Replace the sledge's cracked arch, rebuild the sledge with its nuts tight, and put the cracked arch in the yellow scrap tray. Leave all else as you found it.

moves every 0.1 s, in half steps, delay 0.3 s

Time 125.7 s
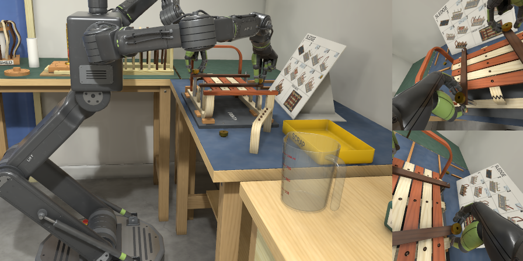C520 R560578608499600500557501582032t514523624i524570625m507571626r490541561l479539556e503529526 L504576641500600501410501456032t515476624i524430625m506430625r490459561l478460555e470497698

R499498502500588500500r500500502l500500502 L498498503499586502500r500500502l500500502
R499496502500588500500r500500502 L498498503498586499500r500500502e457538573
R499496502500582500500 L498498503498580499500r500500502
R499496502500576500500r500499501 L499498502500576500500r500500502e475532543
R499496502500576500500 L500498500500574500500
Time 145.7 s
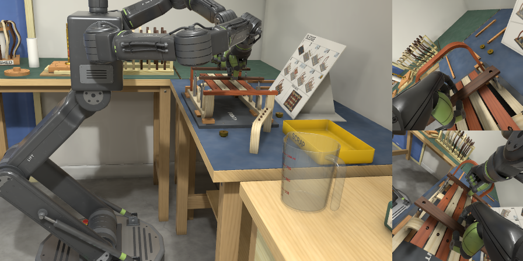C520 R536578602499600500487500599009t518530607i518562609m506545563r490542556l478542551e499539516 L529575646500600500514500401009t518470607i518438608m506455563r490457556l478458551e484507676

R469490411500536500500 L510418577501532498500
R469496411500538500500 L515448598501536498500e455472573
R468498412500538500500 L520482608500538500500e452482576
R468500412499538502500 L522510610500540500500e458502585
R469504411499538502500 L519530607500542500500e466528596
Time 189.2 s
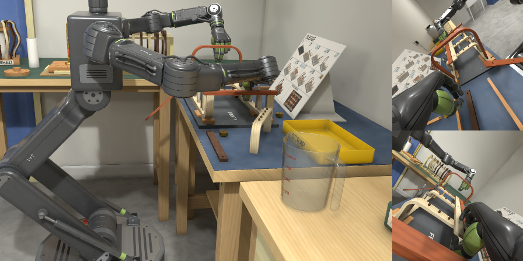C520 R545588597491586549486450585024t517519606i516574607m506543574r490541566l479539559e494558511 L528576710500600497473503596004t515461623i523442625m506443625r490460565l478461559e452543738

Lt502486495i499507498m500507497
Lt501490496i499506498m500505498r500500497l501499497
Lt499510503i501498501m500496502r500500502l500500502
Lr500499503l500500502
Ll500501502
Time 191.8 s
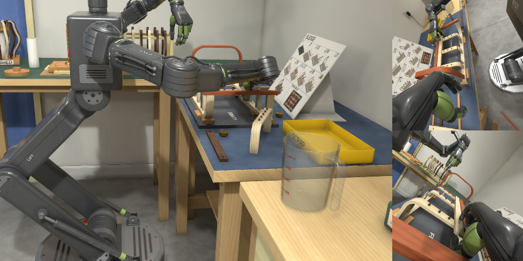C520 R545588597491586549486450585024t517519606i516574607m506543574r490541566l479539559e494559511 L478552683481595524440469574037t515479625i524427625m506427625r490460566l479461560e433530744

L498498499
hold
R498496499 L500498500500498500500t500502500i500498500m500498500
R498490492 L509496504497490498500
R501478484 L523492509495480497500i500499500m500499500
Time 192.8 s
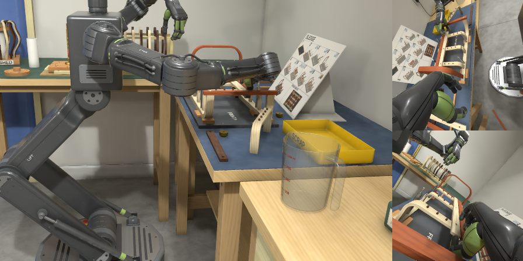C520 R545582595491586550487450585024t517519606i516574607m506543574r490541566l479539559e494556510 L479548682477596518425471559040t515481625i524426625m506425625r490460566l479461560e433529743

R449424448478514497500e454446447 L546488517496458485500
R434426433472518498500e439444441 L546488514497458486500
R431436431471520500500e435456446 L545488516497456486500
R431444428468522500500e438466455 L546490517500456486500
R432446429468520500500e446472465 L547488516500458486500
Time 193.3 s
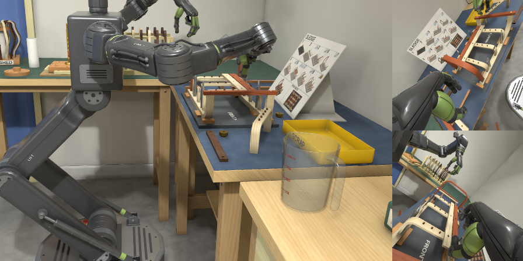C520 R537563586497592539492461592024t517519606i516574607m506543574r490541566l479539559e485544500 L493546687484599504405483525040t515481625i524426625m506425625r490460566l479461560e433527743

R432446429469520503500e453480473 L543490515502462487500
R436450434472518505500e462478481 L537492513501466488500
R449460448477514506500e476486489 L528494509501474491500
R460470463482510505500e485488494 L520494506502480494500
R479484481491506503500e494494498 L509496504502490497500
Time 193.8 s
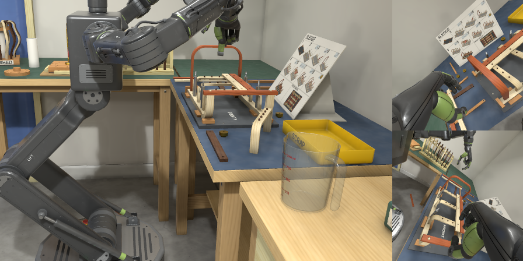C520 R519548566501599511511489599024t517519606i516574607m506543574r490541566l479539559e470537490 L506543691496600499401495486040t515481625i524426625m506425625r490460566l479461560e438524741

hold
hold
hold
hold
hold
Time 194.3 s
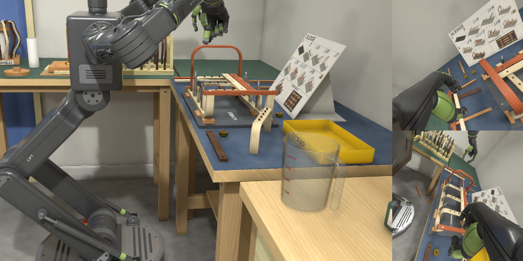C520 R512543558499600500519500598024t517519606i516574607m506543574r490541566l479539559e467536489 L510543692499600500403499474040t515481625i524426625m506425625r490460566l479461560e440523740

hold
L497500501
hold
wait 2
Lt500501500i499498501m500501500
Lt500507501i498491502m499509497
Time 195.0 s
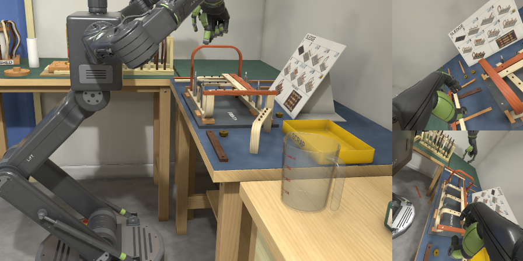C520 R513543558499600500518500598024t517519606i516574607m506543574r490541566l479539559e468536489 L510543692499600500403499474040t515481625i524426625m506426625r490460566l479461560e440523740

Lt500518501i495480501m499522480
Lt500526499i494475498m500528461
Lt501523497i494480496m501519457
Lm501506474
Li498496499m501501490
Lm500500497
Lm500500498
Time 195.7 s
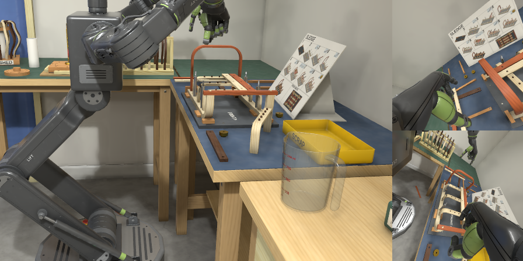C520 R513543558499600500518500598024t517519606i516574607m506543574r490541566l479539559e468536489 L510543692499600500403499474067t515509624i516397624m506456580r490460566l479461560e440523740

hold
B497500500
B488500500
B476500500
R487494498499500497500 B465499500
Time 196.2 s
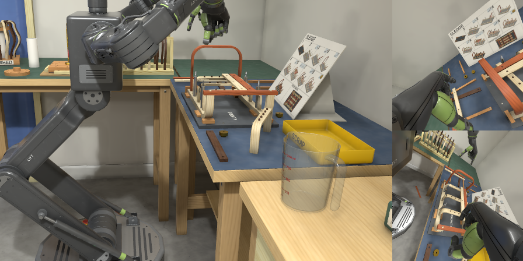C520 R513543558499600500518500598024t517519606i516574607m506543574r490541566l479539559e467536489 L510543692499600500403499474072t515512623i515394624m506456575r490460566l479461560e440523740

B455499500
B447499499
B442499499
R503500502 B438499499
B437499500
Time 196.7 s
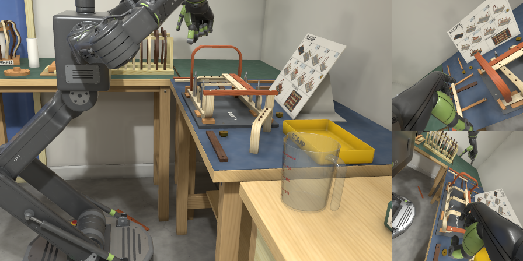C520 R495543555500600500518500598024t517519606i516574607m506543574r490541566l479539559e447536485 L492543689499600500403499474072t515512623i515394624m506456575r490460566l479461560e419523736

B437499500
B439500500
B445500499
B452499499
B461499500
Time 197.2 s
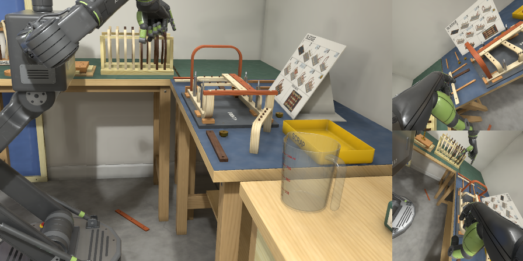C520 R465543549499600500518500598024t517519606i516574607m506543574r490541566l479539559e420536480 L463543683499600500403499475072t515512623i515394624m506456575r490460566l479461560e393523731

B472500500
B483500500
hold
hold
hold
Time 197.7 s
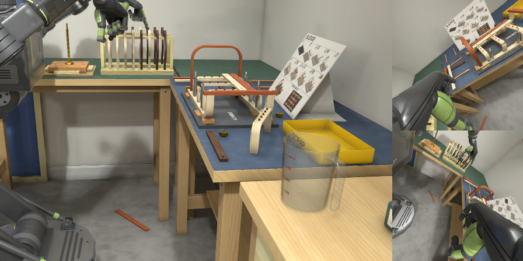C520 R439543545500600500519500598024t517519606i516574607m506543574r490541566l479539559e394536476 L437542679500600500403500475072t515512623i515394624m506456575r490460566l479461560e368523727

hold
hold
hold
hold
hold
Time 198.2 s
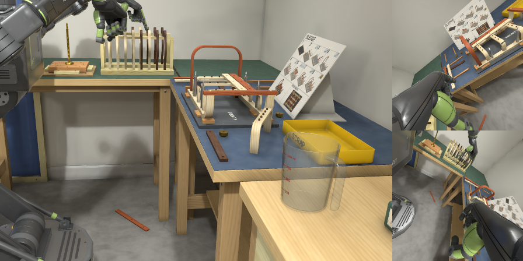C520 R440543545499600500519500598024t517519606i516574607m506543574r490541566l479539559e394536476 L438543679499600500403499475072t515512623i515394624m506456575r490460566l479461560e368523727

hold
hold
hold
hold
hold
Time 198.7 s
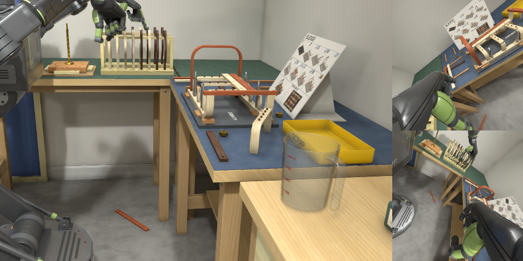C520 R440543545499600500519500598024t517519606i516574607m506543574r490541566l479539559e394536476 L438543679499600500403499475072t515512623i515394624m506456575r490460566l479461560e368523727

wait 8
L498500499
L502502497500502500500
L505504493500504500500
L510508490500506500500
L513512485500506500500e519512496
L516518480499508497500e525518495
L520522475499512497500e525520495
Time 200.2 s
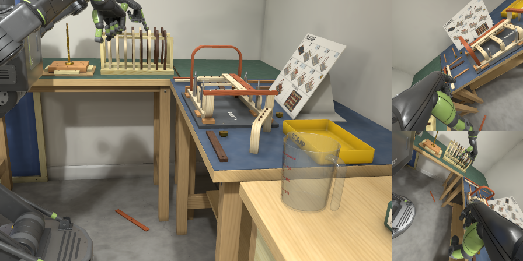C520 R440543545499600500519500598024t517519606i516574607m506543574r490541566l479539559e394536476 L439544678499600500403499477072t515512623i515394624m506456575r490460566l479461560e369523726

L523524470498514499500e529522493
L525528467497514498500e533528491
L527534460495516497500e537534489
L526538455494518498500e537538489
L524542451492518497500e534544489
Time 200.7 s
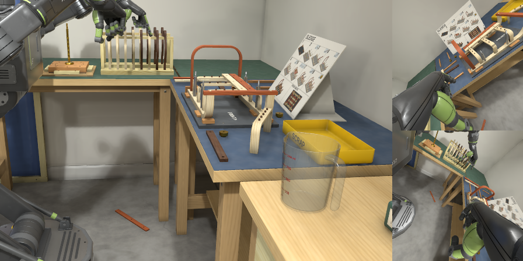C520 R440543545499600500519500598024t517519606i516574607m506543574r490541566l479539559e394536476 L445550671500600499401500487072t515512623i515394624m506456575r490460566l479461560e377529725

L523544448491518496500e537554484
L523548445488520497500e537562482
Re498500499 L521550444486518495500e530564482
L518552442483518496500e526572479
L515550440482518495500e524578475
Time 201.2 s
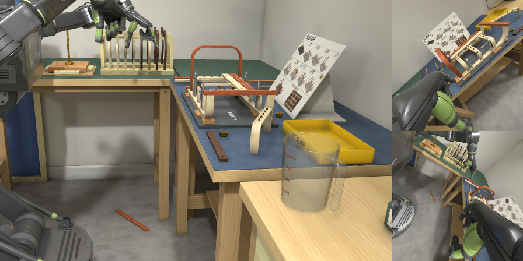C520 R440543545499600500519500598024t517519606i516574607m506543574r490541566l479539559e394535476 L452561657502600492400502504072t515512623i515394624m506456575r490460566l479461560e387543721

L512550443481514496500e518580474
L510552444479512495500e509588472
L507550447476510496500e499596470
L506550453475508495500e491596467
L504550459475504495500e481594468
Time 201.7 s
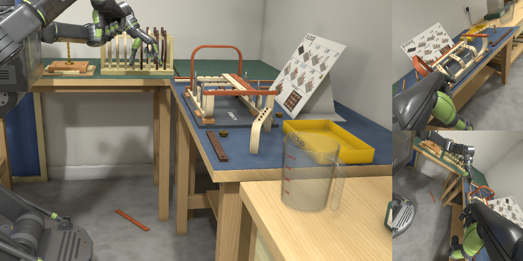C520 R440543545499600500519500598024t517519606i516574607m506543574r490541566l479539559e394536476 L457575642502598478402506517072t515512623i515394624m506456575r490460566l479461560e392559716

L501550467476500496500e473592465
L501548474476498496500e466590462
L499550480475494497500e458586462
L498552489477490499500e452582460
L496552495480488498500e446576458
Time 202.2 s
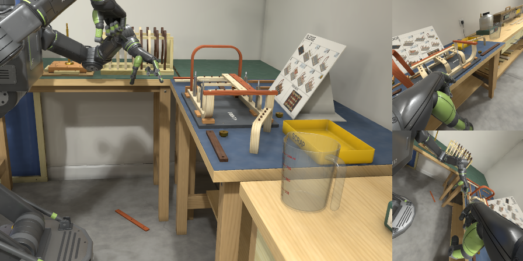C520 R440543545499600500519500598024t517519606i516574607m506543574r490541566l479539559e394535476 L459589629504590457403514521072t515512623i515394624m506456575r490460566l479461560e389584707

L494554501481488499500e442568458
L493554507483486500500e438558460
L490556515486484503500e437552461
L486556517489482502500e437546461
L485556519491482503500e437540461
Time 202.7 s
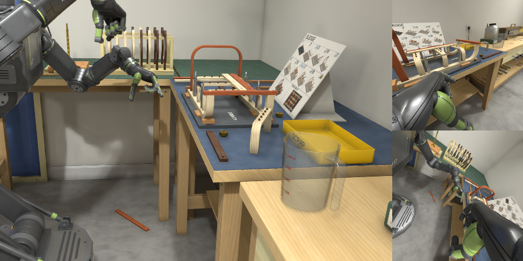C520 R440543545499600500519500598024t517519606i516574607m506543574r490541566l479539559e394535476 L459604625510578438402519508072t515512623i515394624m506456575r490460566l479461560e372609693

L483552522493484503500e442532465
L481550524495484504500e444524469
L483546522495486504500e449520472
L483542522497488505500e455516474
L482536519498488503500e461512478
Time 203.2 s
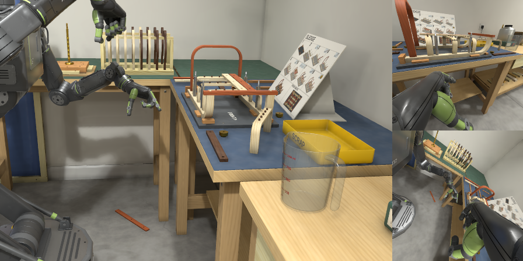C520 R440543545499600500519500598024t517519606i516574607m506543574r490541566l479539559e394536476 L456620630518573434402516490072t515512623i515394624m506456575r490460566l479461560e355619684

L484530516498490503500e466508482
L487522513499492502500e474506485
L490516510501496503500e482504490
L493510507
L498504503500498500500
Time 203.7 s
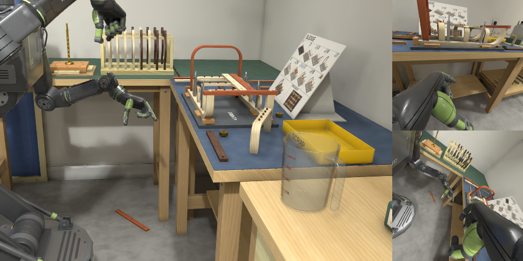C520 R440543545499600500519500598024t517519606i516574607m506543574r490541566l479539559e394536476 L452629635523571434403512480072t515512623i515394624m506456575r490460566l479461560e346622679

L499500502
L499498502500500500500
hold
L499498502
hold
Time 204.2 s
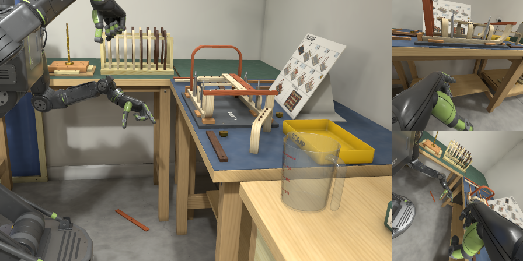C520 R440543545499600500519500598024t517519606i516574607m506543574r490541566l479539559e394535476 L450632636524572435403512477072t515512623i515394624m506456575r490460566l479461560e344622678

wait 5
L500504507500498500500
L502524526501490503500
L504558558503480507500
L498594595506468512500e465504483
L477632629510458517500e451504476
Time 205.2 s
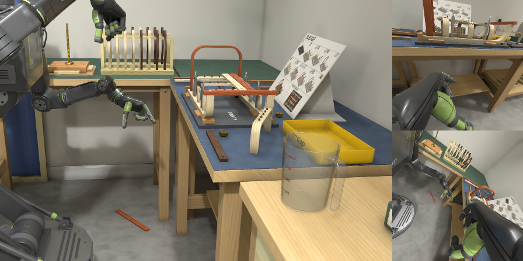C520 R440543544499600500519500598024t517519606i516574607m506543574r490541566l479539559e394535476 L451634638525572436404511475072t515512623i515394624m506456575r490460566l479461560e343622677

L442664652516452523500e440502471
L397686667521450529500e432498468
L346698671525452534500e426494463
L298692660527456538500
L258674640528460541500
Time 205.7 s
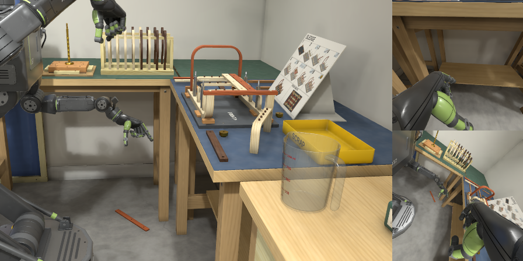C520 R440543545499600500519500598024t517519606i516574607m506543574r490541566l479539559e394535476 L439672674532584456419500441072t515512623i515394624m506456575r490460566l479461560e329622672

L244642608526468540500
L246612580522474539500
L270580553517482536500
L319548531512488528500
L381526515509492518500
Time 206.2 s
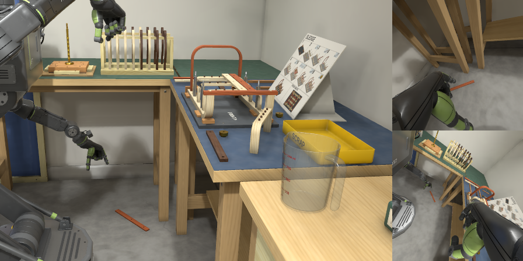C520 R439543545500600500519500598024t517519606i516574607m506543574r490541566l479539559e394536476 L383713708512598483443492418072t515512623i515394624m506456575r490460566l479461560e313619666

L439512507505496511500
hold
hold
hold
hold
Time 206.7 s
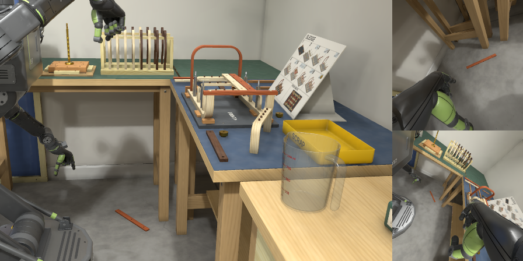C520 R439543545500600500519500598024t517519606i516574607m506543574r490541566l479539559e394536476 L347722715495599491451490413072t515512623i515394624m506456575r490460566l479461560e304615661

hold
hold
L504500501
L506500502
hold
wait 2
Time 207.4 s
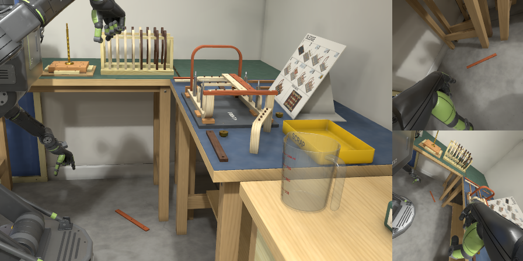C520 R439543545500600500519500598024t517519606i516574607m506543574r490541566l479539559e394536476 L348722714495599491451490413072t515512623i515394624m506456575r490460566l479461560e305616661

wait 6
R502504501 L500504500
R502512501e500512500 L500512500e499512502
R503520502e502522501 L502520501e497522501
R502526501e502528501 L500526500e497528501
R501530503e502534501 L500532500e498534499
R501540503e500540500 L500540500e500540500
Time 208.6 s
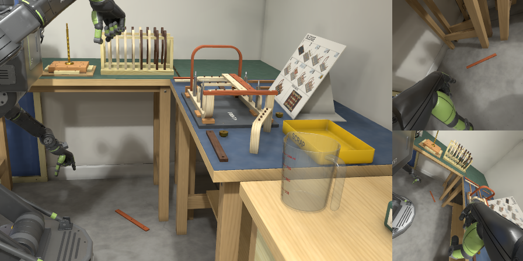C520 R439545545500600500519500598024t517519606i516574607m506543574r490541566l479539559e394538476 L348724715495599491451490413072t515512623i515394624m506456575r490460566l479461560e305618661

R502546501e498544499 L502548501e504544501
R502550501e497546498 L502552501e509546504
R503546502e498544499 L502546501e504544501
R503542502e500542500 L500542500e500542500
R502540501e500540500 L500540500e498540499
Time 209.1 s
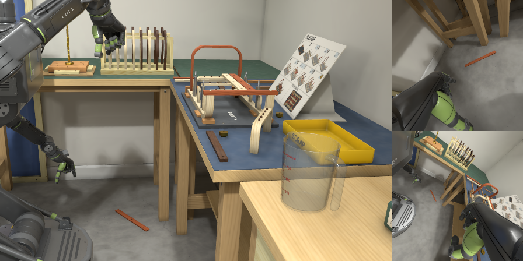C520 R439556545500600500519500598024t517519606i516574607m506543574r490541566l479539559e394549476 L348735715495599491451490413072t515512623i515394624m506456575r490460566l479461560e306629661

R502540501e500540500 L500540500e500540500
R502540501e500540500 L500542500e501540498
R503538502e500540500 L500538500e500540500
R503536502e502538501 L502536501e498538499
R502538501e500540500 L502540501e500540500
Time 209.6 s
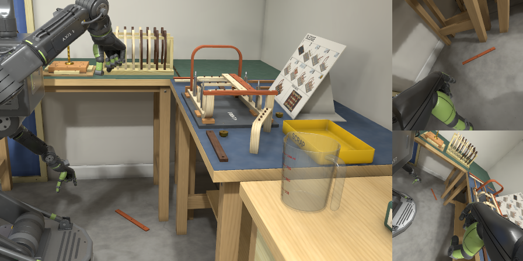C520 R439568545500600500519500598024t517519606i516574607m506543574r490541566l479539559e394560476 L348747715495599491451490413072t515512623i515394624m506456575r490460566l479461560e306641661

R502538501e500540500 L500540500e500540500
R502538501e500540500 L500538500e498540499
R502542501e498540499 L500540500e500540500
R502540501e498540499 L500540500e500540500
R502538501e500540500 L502540501e500540500
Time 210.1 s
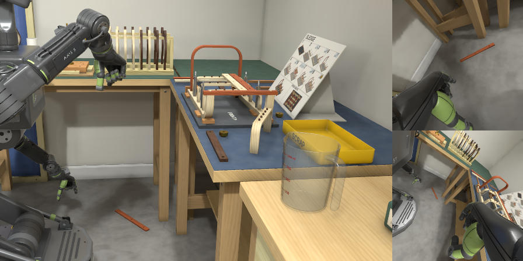C520 R439579545500600500519500598024t517519606i516574607m506543574r490541566l479539559e394571476 L348758715495599491451490413072t515512623i515394624m506456575r490460566l479461560e306652661

R502536501e502540501 L502538501e498540499
R501540503e500542500 L500540500e500540500
R502540504e500540500 L500540500e500540500
R502542501e498540499 L500542500e500542500
R502538501e500540500 L502538501e498540499
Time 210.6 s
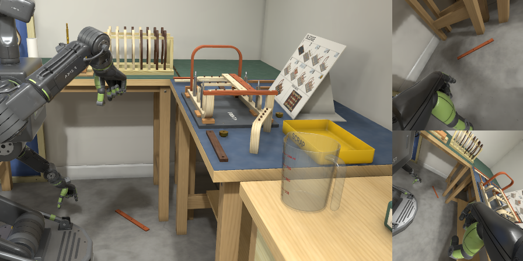C520 R439590545500600500519500598024t517519606i516574607m506543574r490541566l479539559e394583476 L348769715495599491451490413072t515512623i515394624m506456575r490460566l479461560e306663661

R502540501e500542500 L500540500e500540500
R502538501e500540500 L500538500e498538499
R502538501e500540500 L500538500e498540499
R502540501e500540500 L500540500e500540500
R502540501e500538500 L500540500e500540500
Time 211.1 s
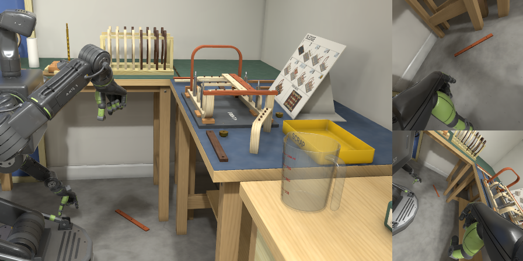C520 R439601545500600500519500598024t517519606i516574607m506543574r490541566l479539559e394594476 L348780714495599491451490413072t515512623i515394624m506456575r490460566l479461560e306674661

R502540501e500540500 L502540501e500540500
R502538501e500540500 L500540500e500540500
R502536501e500538500 L500538500e497538501
R502538501e500540500 L500540500e498540499
R502538501e500540500 L500538500e498540499
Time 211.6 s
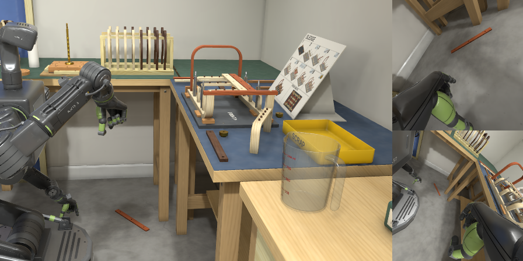C520 R439612545500600500519500598024t517519606i516574607m506543574r490541566l479539559e394605476 L348791715495599491451490413072t515512623i515394624m506456575r490460566l479461560e306685661

R502534501e502536501 L500532500e494536498
R501526503e503532502 L500524500e489532498
R501516503e503522502 L500518500e494522498
R502508501e502512501 L500510500e498512499
hold
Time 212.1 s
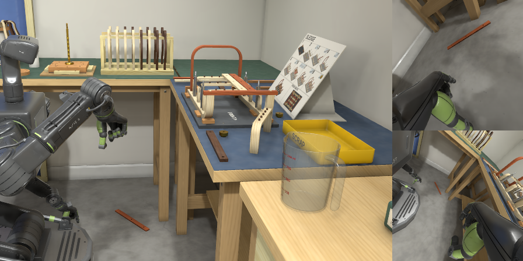C520 R439622545500600500519500598024t517519606i516574607m506543574r490541566l479539559e394615476 L348801715495599491451490413072t515512623i515394624m506456575r490460566l479461560e305695661

hold
L500502500
hold
hold
hold
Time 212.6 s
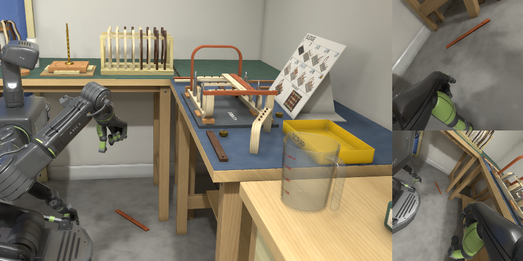C520 R439624545500600500519500598024t517519606i516574607m506543574r490541566l479539559e395616476 L348803715495599491451490413072t515512623i515394624m506456575r490460566l479461560e304696661

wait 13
B503503498
B510510493
R504500505 B518519486
B526527480
B533534475
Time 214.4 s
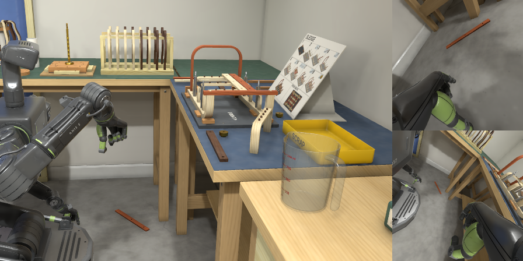C520 R440624545500600500519500598024t517519606i516574607m506543574r490541566l479539559e395616477 L350803716495600492451490414072t515512623i515394624m506456575r490460566l479461560e307696663

B539540471
B543544468
B545546467
B545546466
B544544467
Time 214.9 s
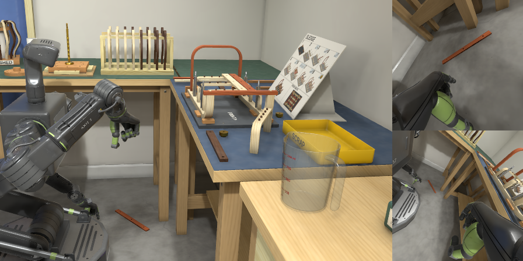C520 R450624558500600500529500596024t517519606i516574607m506543574r490541566l479539559e399616494 L378803736494599492442490419072t515512623i515394624m506456575r490460566l479461560e329697688

B541541469
B535536474
B529530478
B523523483
B515515489
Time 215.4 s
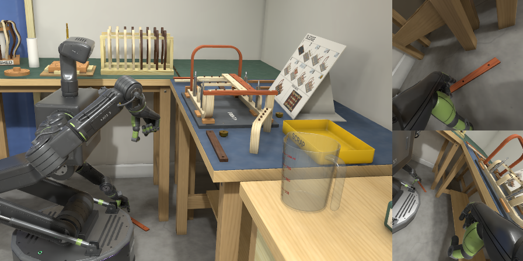C520 R464624572499600500540500592024t517519606i516574607m506543574r490541566l479539559e405616514 L413803757493599492433489426072t515512623i515394624m506456575r490460566l479461560e359696715

B506506495
hold
hold
hold
hold
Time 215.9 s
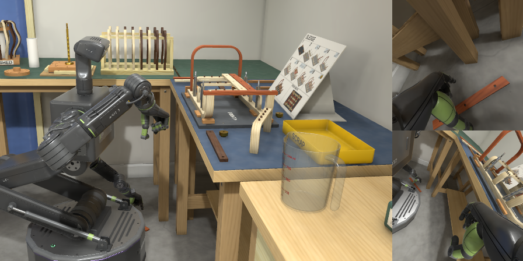C520 R469624575499600500543500590024t517519606i516574607m506543574r490541566l479539559e408616520 L425803763493599493430489429072t515512623i515394624m506456575r490460566l479461560e369696722

hold
hold
hold
hold
hold
hold
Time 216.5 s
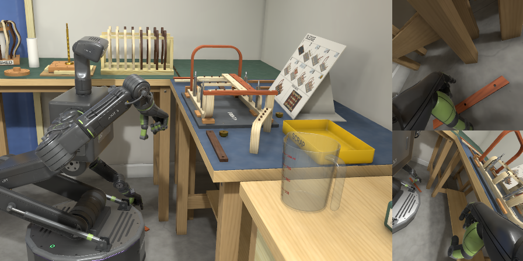C520 R469624575500600500543500590024t517519606i516574607m506543574r490541566l479539559e408616520 L425803762493599493431490429072t515512623i515394624m506456575r490460566l479461560e369696722

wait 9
Lt500498501i500501500
L499506502t500484501i500511502
L496510502t500483498i500513501
L497512501t500486496i500515496
L496514499t500490490i500512490
L496514502501500498500t500490485i500512483
L496512502t501489487i501510487
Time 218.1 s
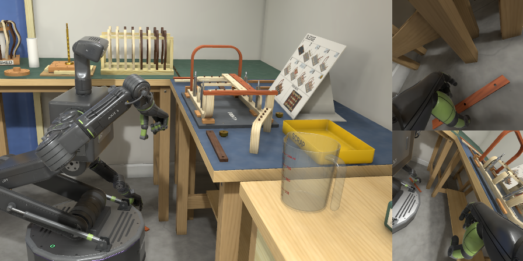C520 R469624575500600500543500590024t517519606i516574607m506543574r490541566l479539559e408616520 L424805763493599493431490429046t516495622i515410624m506456575r490460566l479461560e370697722

L496512502t499498497i500500499
L494512501502500501500t499497499i500502500m500500498r500500499l500500499
L496512502t500498498i500499499m500500499r499500500l501500500
L497514501t501493496i501505496m500500499r500500498l500500499
L498512503t501491497i501507497m500500497r500500497l500500497
